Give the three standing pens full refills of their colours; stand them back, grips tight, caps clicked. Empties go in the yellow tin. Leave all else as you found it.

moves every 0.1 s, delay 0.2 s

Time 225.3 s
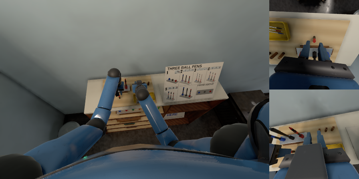C558 R503675377491561579599500512023e546648261 L467691362500600500400500495030e451637284

hold
hold
hold
L500508500501500499500
L500517500
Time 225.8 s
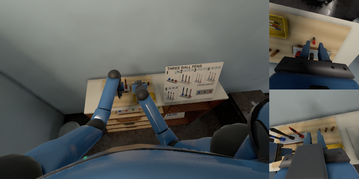C558 R503675377491561579599500512023e546648261 L467693362500600500401500489030e451637284

L500521500
L501520500
L500517500
L500513500
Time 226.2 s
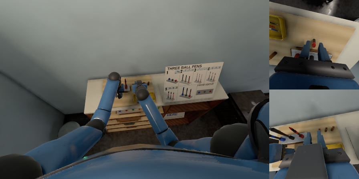C558 R503675377491561579599500512023e546648261 L467700362501600500401501489030e451637283

L500506500
hold
hold
L500500500500500500470
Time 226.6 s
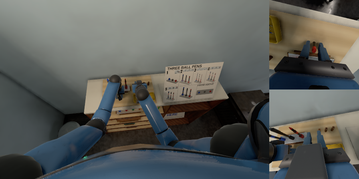C558 R503675377491561579599500512023e546648260 L467704362501600501401501489030e451637284

hold
hold
hold
hold
hold
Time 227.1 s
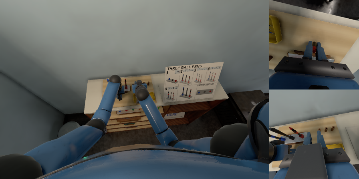C558 R503675377491561579599500512023e546648260 L467705362501600500401501489012e451637284

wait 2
L501488500
L501474502
L502462503
L502454504
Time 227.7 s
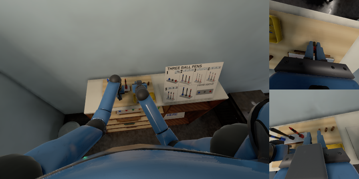C558 R503675377491561579599500512023e546648260 L467701362501600501401501489012e451637283

L502449504
L503448505
L508451512
L512458521
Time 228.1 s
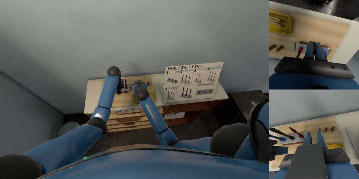C558 R503675377491561579599500512023e546648261 L468680364501600501401501489012e452635287

L518471531
L521484537
L519493534
L515497526
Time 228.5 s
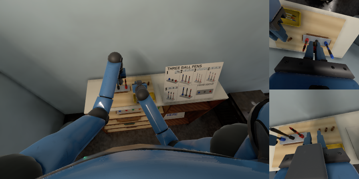C558 R504674377491561579599500512023e546648261 L474665375501600500401501489012e457624301

L509502514
R500499499 L503506506
hold
L500501500
